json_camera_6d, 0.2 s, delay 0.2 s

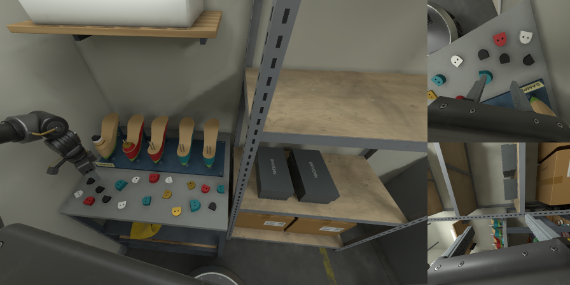R 215 607 491, 14 -79 60, 14 62 78, 110. L -530 139 725, 0 69 73, -72 -51 48, 52. Base. Camera 748, 0 -69 -73
{"right": {"position": [0.215, 0.607, 0.491], "rotation": [0.981, 0.026, -0.194, 0.137, 0.616, 0.776], "gripper": 0.110}, "left": {"position": [-0.530, 0.139, 0.725], "rotation": [-0.697, 0.521, -0.493, -0.717, -0.509, 0.476], "gripper": 0.052}, "base": [0.000, 0.000, 0.000]}

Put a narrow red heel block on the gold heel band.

{"right": {"position": [0.215, 0.608, 0.491], "rotation": [0.981, 0.027, -0.194, 0.136, 0.615, 0.777], "gripper": 0.110}, "left": {"position": [-0.576, 0.236, 0.723], "rotation": [-0.259, 0.703, -0.662, -0.966, -0.188, 0.177], "gripper": 0.055}, "base": [0.000, 0.000, 0.000]}
